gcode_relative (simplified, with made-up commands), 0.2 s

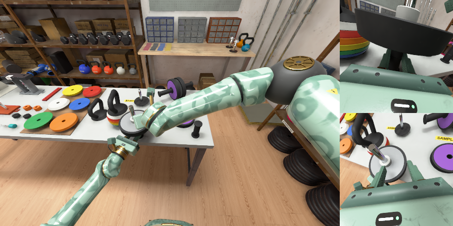R 475 133 177, 63 41 -66, 51 -86 -4, 58. L 496 194 52, 94 -33 1, -33 -94 -1, 29. Base. Head 4 45. Camera 137 5 546, 71 5 -71, 7 -100 0

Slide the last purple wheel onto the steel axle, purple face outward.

T1 G91 G1 X14.7 Y-30.1 Z-3.2 A2.5 B1.2 C-7.3 S57.6
T2 G91 G1 X0.0 Y0.0 Z0.0 A0.0 B0.0 C0.0 S1.1
